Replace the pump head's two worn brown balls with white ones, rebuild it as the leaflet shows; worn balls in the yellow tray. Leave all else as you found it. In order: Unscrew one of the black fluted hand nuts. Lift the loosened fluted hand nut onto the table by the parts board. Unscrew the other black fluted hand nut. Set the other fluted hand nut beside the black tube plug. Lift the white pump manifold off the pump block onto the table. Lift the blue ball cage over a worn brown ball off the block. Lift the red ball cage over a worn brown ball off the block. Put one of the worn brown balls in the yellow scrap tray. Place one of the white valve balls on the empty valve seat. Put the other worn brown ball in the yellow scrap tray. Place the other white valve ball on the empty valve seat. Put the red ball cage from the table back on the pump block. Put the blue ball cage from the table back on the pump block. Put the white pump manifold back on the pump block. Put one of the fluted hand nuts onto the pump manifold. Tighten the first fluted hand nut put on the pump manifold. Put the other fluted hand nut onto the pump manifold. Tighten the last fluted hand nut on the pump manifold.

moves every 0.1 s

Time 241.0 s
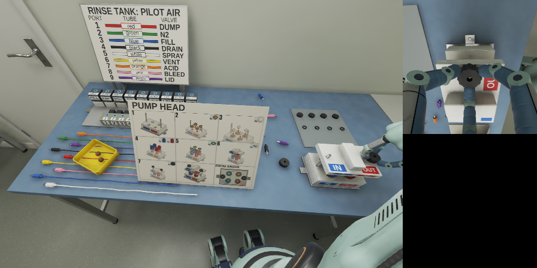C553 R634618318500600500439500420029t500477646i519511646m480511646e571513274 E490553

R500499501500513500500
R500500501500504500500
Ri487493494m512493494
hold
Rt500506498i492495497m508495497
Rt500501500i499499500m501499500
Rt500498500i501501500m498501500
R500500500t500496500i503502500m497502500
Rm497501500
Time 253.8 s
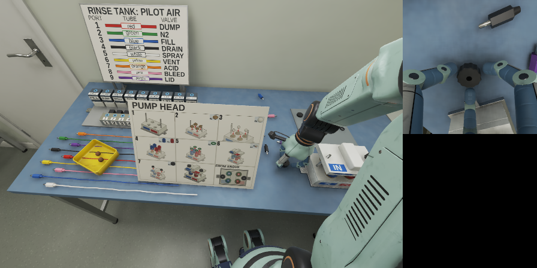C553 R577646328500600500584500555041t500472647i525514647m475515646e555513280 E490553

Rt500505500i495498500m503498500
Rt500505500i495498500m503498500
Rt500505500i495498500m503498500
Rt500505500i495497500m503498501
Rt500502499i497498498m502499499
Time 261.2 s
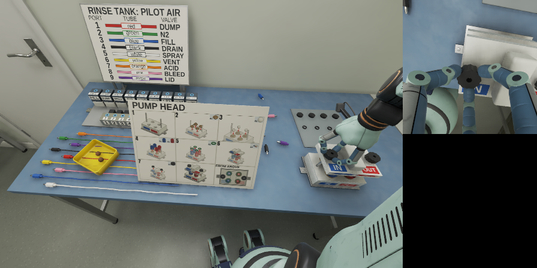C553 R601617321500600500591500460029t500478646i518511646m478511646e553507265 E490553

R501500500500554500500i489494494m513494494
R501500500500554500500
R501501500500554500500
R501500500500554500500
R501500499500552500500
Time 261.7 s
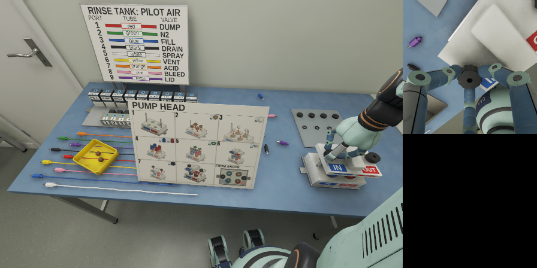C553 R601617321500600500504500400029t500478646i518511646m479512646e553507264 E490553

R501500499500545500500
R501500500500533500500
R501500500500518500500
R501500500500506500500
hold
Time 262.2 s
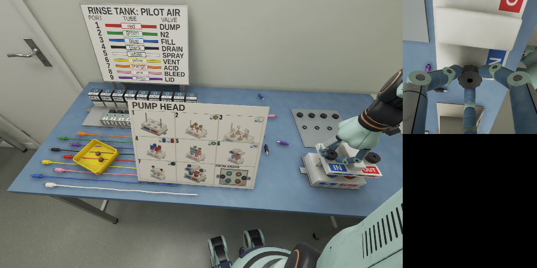C553 R602617321500600501455501411029t500479646i519512646m479512646e553507264 E490553

hold
Rt500505498i494496497m507496497
Rt500499500i499500500m501500500
Rt500498500i502501500m498501500
Rt500496500i504502500m497502500
Rm497501500
Rm498501500
Rt500498500
Rt500498500i501501500m501499500
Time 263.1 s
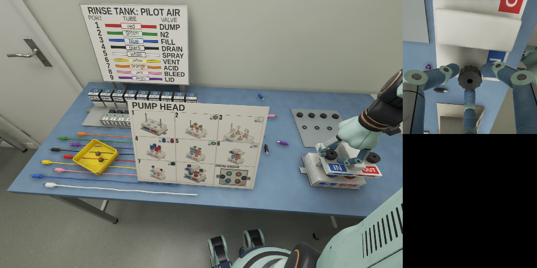C553 R602617321500600501455501411038t500474646i523514646m475514646e553507264 E490553

R500500500500493500500t500498500i502500500m501499500
R500500500500481500500t500498500m501500500
R500501500500468500500
R500501500500456499500
R499500500500449499500
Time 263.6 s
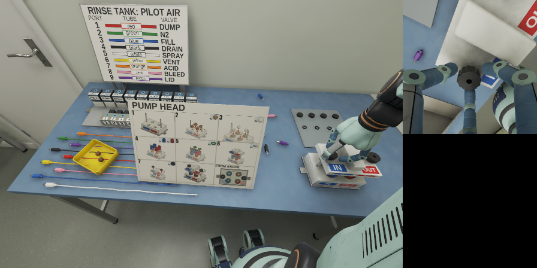C553 R602617321500600500498500400041t500472646i525514646m476514646e553507264 E490553

R499500500500446500500
R500500500500446500500
R500500500500446500500
R500500500500446500500
R500500500500446500500
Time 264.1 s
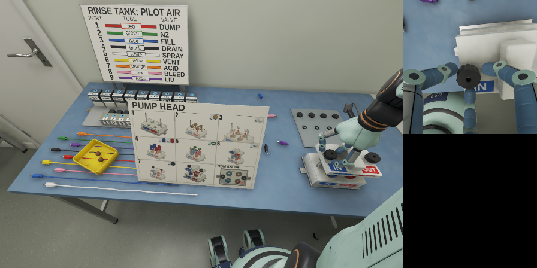C553 R601617321500600500584500446040t500472646i524514646m476514646e553507264 E490553

R500500500500446499500
R500500500500446499500
R500500500500446500500
R500500500500446500500
R500501500500446500500
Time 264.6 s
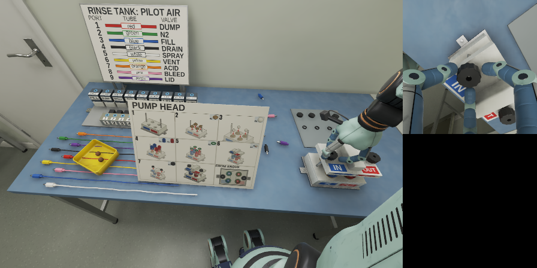C553 R601617321500600501590500543040t500472646i524514646m476514646e553507264 E490553

R500500500500446500500
R500500500500446499500
R500501500500446499500m499501501
R500501500500446500500
R500500500500447500500
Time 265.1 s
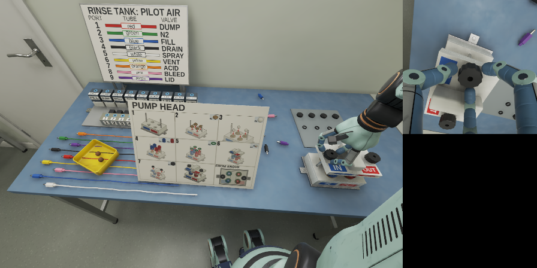C553 R601617321500600501511499599041t500472646i524514646m475515647e553507264 E490553

R500500500500447499500
R500500500500446499500
R500500500499445499500
R500500500499446500500
R500500500500446500500
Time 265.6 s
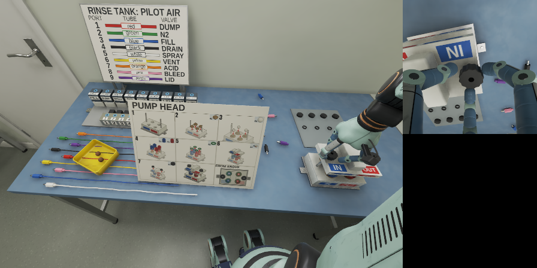C553 R601617321500600500422500562041t500472646i524514646m475515647e553507264 E490553

R500500500500446500500
R500500500500447499500
R500500500500446499500
R500500500500451500500
R500500500500461500500
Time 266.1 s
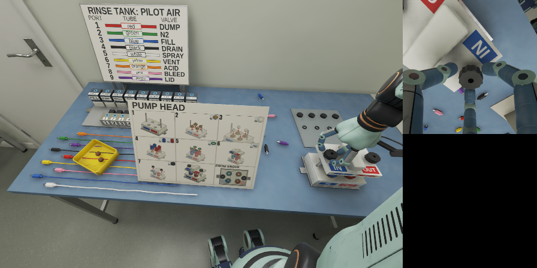C553 R601617321500600500405500469041t500472646i524514646m475515647e553507264 E490553

R500500500500475500500
R500500500500489500500
hold
hold
Rt500504501i497498501m505497500
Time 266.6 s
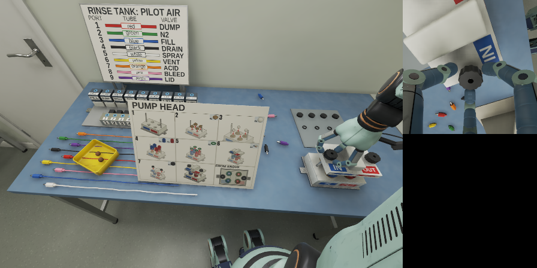C553 R601617321500600500414500448041t500472646i524514646m475515647e553507264 E490553

hold
Rt500505500i496498500
Rt500506500i495497500
Rt500506500i495497500m501499500
R500500500t500506500i499500500
Rt500503498i495498497m506496497
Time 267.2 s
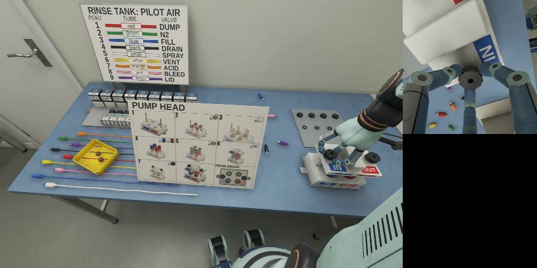C553 R601617321500600500414500448031t500479648i521512648m478513648e553507264 E490553

Rt500507496i490494495m512493495
Rt500510494i485491492m517490492
Rt500511495m516491493
R500500500500502500500t500507497i490494496m511494496
R500500500500512500500i490495496
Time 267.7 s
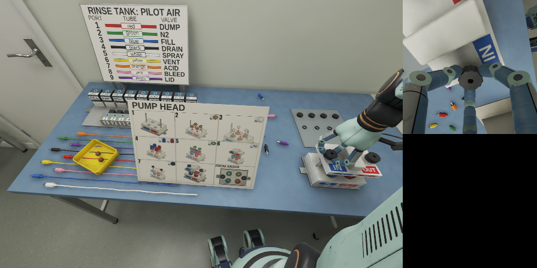C553 R601618321500600500414500449029t500479646i520511646m479512647e553507264 E490553

R500500500500525500500
R500500500500539500500
R500500500500549500500
R500500500500553500500t500508497i488495495m511493495
R500500500500554500500t500509496i486495494m512492494
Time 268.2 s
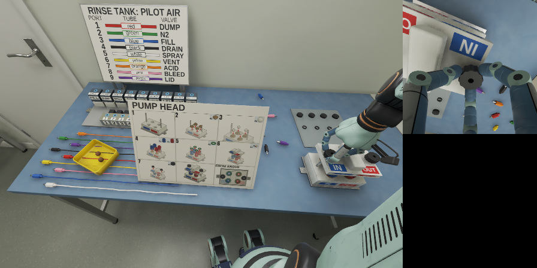C553 R601618320500600500405500530029t500479646i521511647m480513647e553507264 E490553

R500500501500553500500t500510496i485494494m513491494
R500500501500555501500i484494493m513491493
R501500501501555501500
R501500501500554500500
R501500501500554500500t500511495m512491494
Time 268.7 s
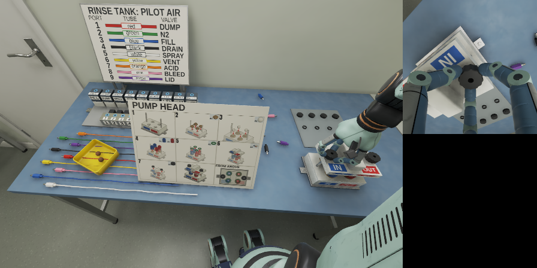C553 R601618320500600500476500597029t500479646i521510647m481512646e553507264 E490553

R501500501500554500500
R501500501500554500500
R501500501500554500500
R502500501501554500500
R502500501501554500500
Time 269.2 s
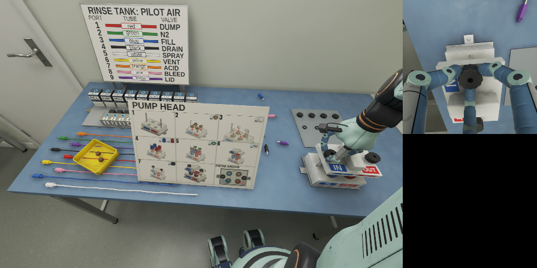C553 R601618320500600500570500572029t500478646i521510646m481511646e553507264 E490553

R502500501500554500500
R502500501500554501500
R502500500501554500500i484496493
R502500500500554500500
R502500500500554500500
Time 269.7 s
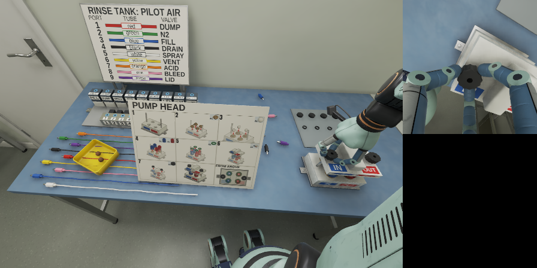C553 R601618321500600500598500479029t500478647i520510646m480511646e554507264 E490553

R502500500500554500500
R501500500500554500500
R501500500500555500500
R501500499500555500500
R501500499500554500500
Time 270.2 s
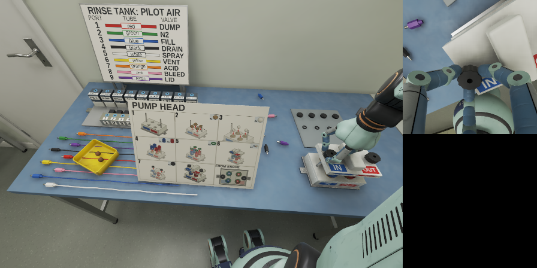C553 R601618321500600500534500406029t500478646i519511646m479511646e553507264 E490553

R501500499500555500500
R501500500500553500500
R501500500500543500500
R501499500500533500500i486494494m515493494
R500499500500518500500t500510496i489495495m513494495
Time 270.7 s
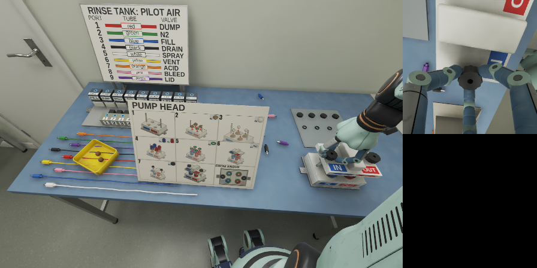C553 R601618321500600500457500410029t500479646i519511646m479512647e553507265 E490553

Rt500508497i491495496m511495496
R500500499
R500500499500500500500
Rt500506498i492497497m508496497
Rt500502499i497499499m503499499
Rt500499500i501501500m499501500
Rt500497500i503502500m497502500
Rt500496500i504503500m496502500
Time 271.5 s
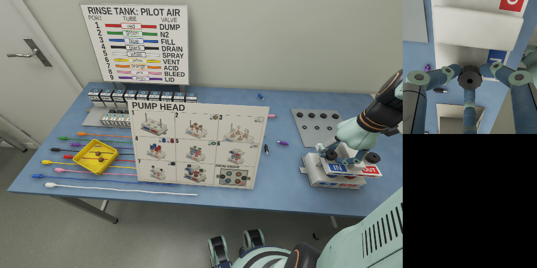C553 R601618321500600500455500411034t500476647i521512646m477513647e553507264 E490553

Rm497502500
Rt500497500i502501500m499501500
Rt500498500
R500500500500498500500t500498500i501500500
R500500500500488500500
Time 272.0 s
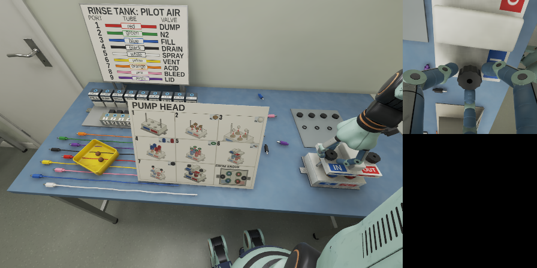C553 R601618320500600500458500409040t500472647i524514646m475514647e553507264 E490553

R500500500500475500500
R500500500500461500500
R500500500500451499500
R500500500500447499500
R500500500500446500500
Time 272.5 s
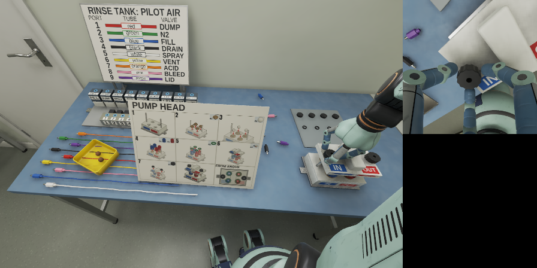C553 R601618320501600500538500407040t500472647i523514646m475514647e553507264 E490553

R501500501500446500500
R501500501500446500500
R500500500500446500500i503501501
R500500500500447500500i501501501
R500500500500446500500
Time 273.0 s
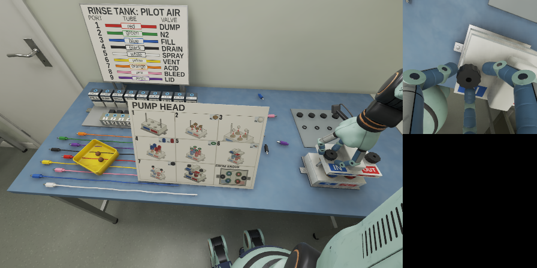C553 R601618321500600500599500483041t500472647i525514647m475514647e553507264 E490553

R500500500500446500500
R500500500500446500500i499500500
R500500500500446500500
R500500500500446499500
R500500500500446499500
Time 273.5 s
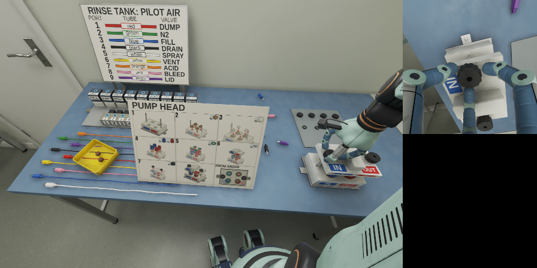C553 R601618321500600501574499567040t500472647i525515647m476513647e553507264 E490553

R500500500500446500500
R500500500500445500500m499502500
R501500500500446500500
R500500500500446499500
R500500500500447499500
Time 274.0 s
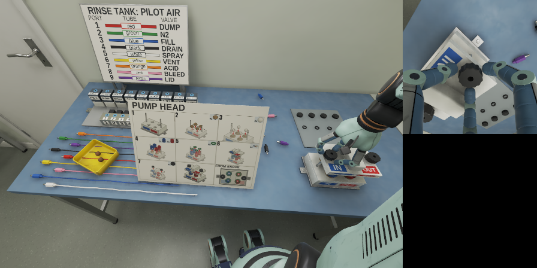C553 R601618321500600501472499596041t500472647i525515647m475515647e553507264 E490553

R500500500499446499500
R500500500499446500500
R500500500500446500500
R500500500500446500500
R500500500500446499500
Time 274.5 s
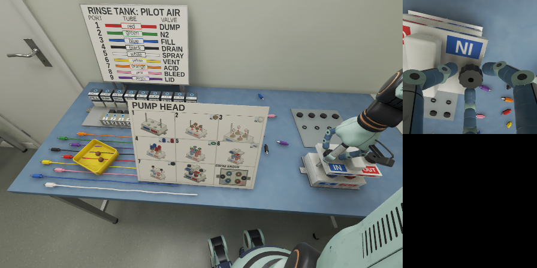C553 R601618321500600500404500526041t500472647i525515647m475515647e553507264 E490553

R500500500500446499500
R500500500500448500500
R500500500500456500500
R500500500500467500500
R500500500500482500500
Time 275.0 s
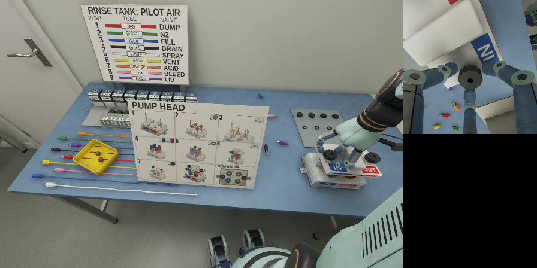C553 R601618320500600500413500450041t500472647i525515647m475515647e553507264 E490553

hold
hold
Rt500505500i495496499m504497500
hold
Rt500505500i495497500
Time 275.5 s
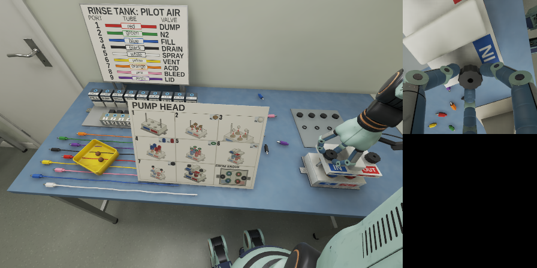C553 R601618321500600500414500449033t500476647i521512647m478513647e553507264 E490553

Rt500505500i496498500m504498500
Rt500505500i500501500m500500499
Rt500501499i498499499m502499499
Rt500504498i492496497m507496497
Rt500508496i487492494m513492495
R499500500500502500500t500511495i485491492m515491493
R500499500500512500500i486492493
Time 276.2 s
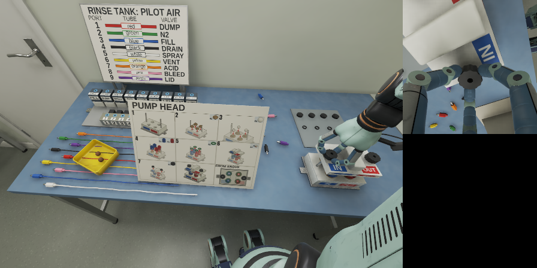C553 R601618320500600500412500452029t500478646i520510646m480512646e553507264 E490553

R500499500500525500500m514493494
R500499500500539500500
R500499500500549500500t500510496m513492494
R500499500500553500500
R500499501500554500500
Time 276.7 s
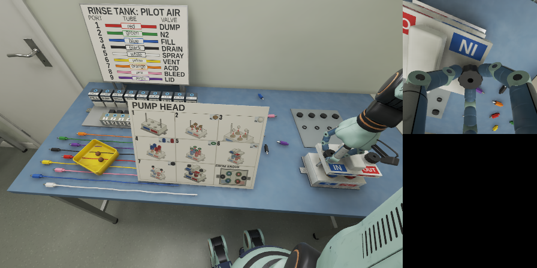C553 R601618320500600500405500531029t500479646i520510646m480512646e553507264 E490553

R500500501500554500500
R500500501501554500500
R501499501501554501500i484494493m512491494
R501499501500554501500
R501500501500554501500
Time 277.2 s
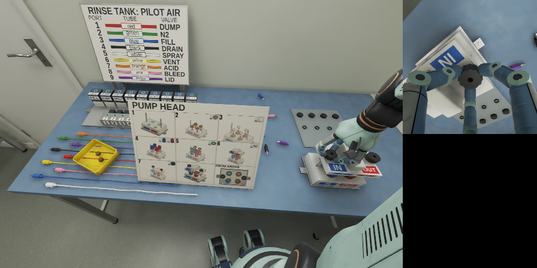C553 R601618320500600500476500597029t500478646i520510646m481512646e553507264 E490553

R501500501500554500500
R501499501500554500500
R501500501500555500500
R501500500500555500500i483495493m511492494
R501499500501554500500
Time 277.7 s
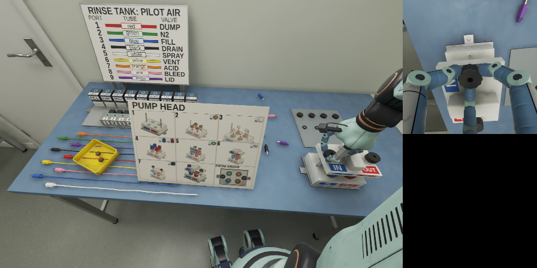C553 R601618320500600500570500572029t500478646i520510646m480511646e553507264 E490553

R502500500501554500500
R502500500500554501500
R502499500500554501500
R501500500500554500500
R501500499500554500500i485496493
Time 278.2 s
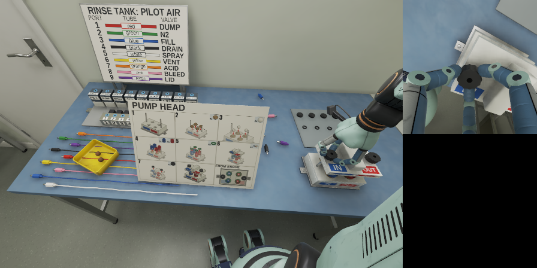C553 R601618321500600500598500479029t500478646i519510646m479511646e553507264 E490553

R501499499500554500500
R501500499500554500500
R501500499500554500500
R501500499500554500500t500512495i486494494
R500500499500555500500
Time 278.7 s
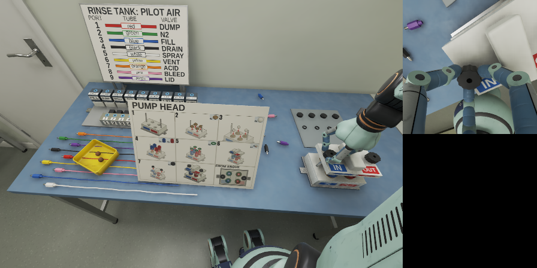C553 R601618321500600500533500406029t500478646i518511646m479510646e553507264 E490553

R500499499500554500500
R500500499500552501500
R500500500500543501500
R500499500500533500500
R500499500500518500500
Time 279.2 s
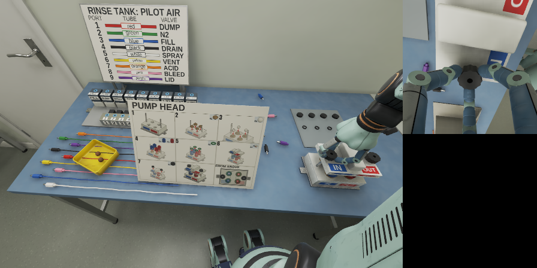C553 R601618321500600501457501410029t500478646i519511646m479511646e553507264 E490553

R500500500500506500500
hold
Rm514493494
Rt500508497i490494496m511495496
Rt500503499i496498499m504498499
Rt500499500i501501500m499500500
Rt500497500i503502500m497501500
Rt500495500i504502500m496502500
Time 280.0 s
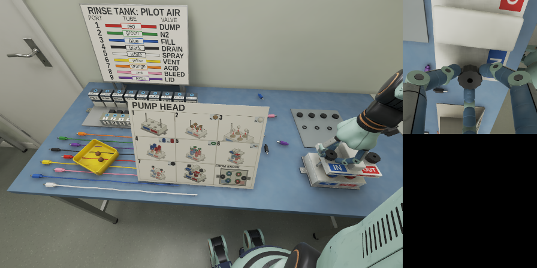C553 R601618321500600501455501411034t500476646i521512647m477512647e553507264 E490553

hold
Ri503502500m499501500
Rt500498500
R500500500500498500500
R500500500500488500500m501501500
R500500500500475500500
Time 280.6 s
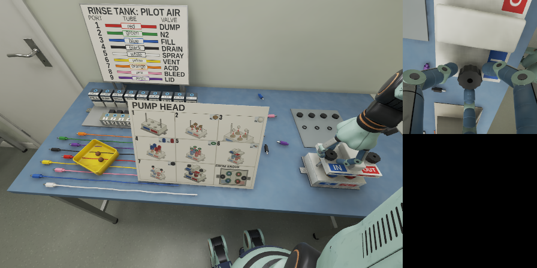C553 R601618321500600501462500408041t500472647i524514647m475514647e553507264 E490553

R500500500500461499500
R500499500500451499500
R500499500500447500500
R500500500500447500500
R500501500500446500500i502499500
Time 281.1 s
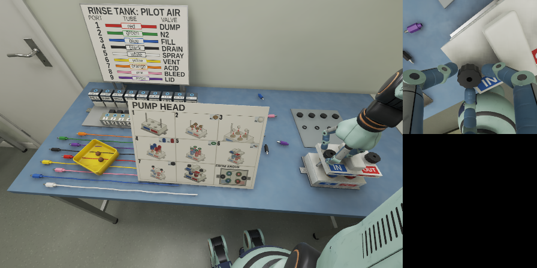C553 R601618321500600500546500411040t500472647i522515646m476515647e553507264 E490553

R501501500500445500500
R501500500500446500500
R500500500500447500500
R500500500500446499500
R500500500500446499500
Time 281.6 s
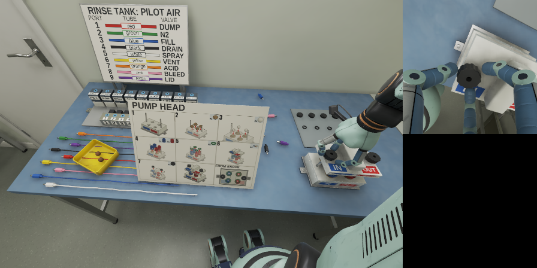C553 R601618321500600500600500493041t500472647i525514646m476515647e553507264 E490553

R500500500500446500500
R500500500500446500500
R500500500500446500500
R500499500500446500500
R500500500500446499500m499501500
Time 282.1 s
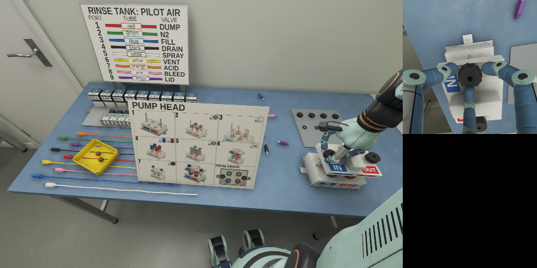C553 R601617321500600501559499581040t500472647i525514646m477513646e553507264 E490553

R500501500500446499500
R500500500500446500500m498502500
R500500500499446500500m499501500
R500500500500446499500
R500500501500446499500
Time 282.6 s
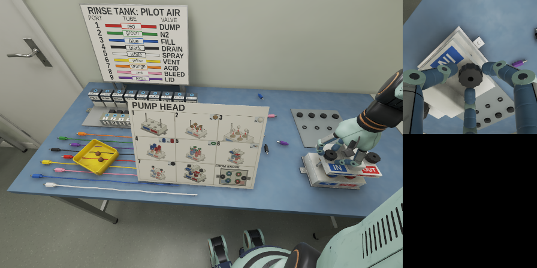C553 R601618320500600500472500596041t500472647i525514646m475515646e553507264 E490553

R500500500500446500500
R500500500500446500500
R500500500500446499500
R500500500500446499500
R500500500500445499500
